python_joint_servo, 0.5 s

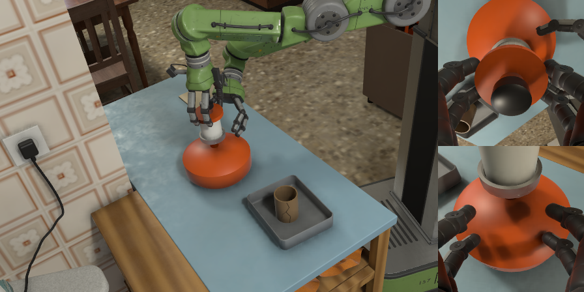R joints -5 0 33 54 70 -67 39, 620 17 98, 46 71 -54, 84 -55 -1, 75, tips 19 -45 146, 18 45 147, -18 45 147, -18 -45 146. L joints -13 40 33 28 136 126 -153, 654 69 201, 0 0 -100, -52 -85 0, 67, tips 18 42 147, 18 -41 147, -18 -41 147, -18 41 147. Torso joints 810. Base. Camera 762 1087 900, -9 -78 -62, -96 23 -14
right.servo_j([-0.089, 0.005, 0.571, 0.947, 1.228, -1.171, 0.682])
right.gripper.move(0.075)
right.move_thumb(0.019, -0.045, 0.146)
right.move_index(0.018, 0.045, 0.147)
right.move_middle(-0.018, 0.045, 0.147)
right.move_ring(-0.018, -0.045, 0.146)
left.servo_j([-0.220, 0.694, 0.574, 0.497, 2.369, 2.193, -2.672])
left.gripper.move(0.067)
left.move_thumb(0.018, 0.042, 0.147)
left.move_index(0.018, -0.041, 0.147)
left.move_middle(-0.018, -0.041, 0.147)
left.move_ring(-0.018, 0.041, 0.147)
torso.move(0.810)
base.move(0.000, 0.000, 0.000)

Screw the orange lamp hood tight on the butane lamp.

right.servo_j([-0.094, 0.005, 0.565, 0.947, 1.218, -1.153, 0.674])
right.move_ring(-0.018, -0.042, 0.148)
left.servo_j([-0.220, 0.706, 0.535, 0.533, 2.357, 2.209, -2.425])
left.gripper.move(0.074)
left.move_thumb(0.019, 0.045, 0.147)
left.move_index(0.018, -0.044, 0.147)
left.move_middle(-0.018, -0.044, 0.147)
left.move_ring(-0.018, 0.044, 0.147)
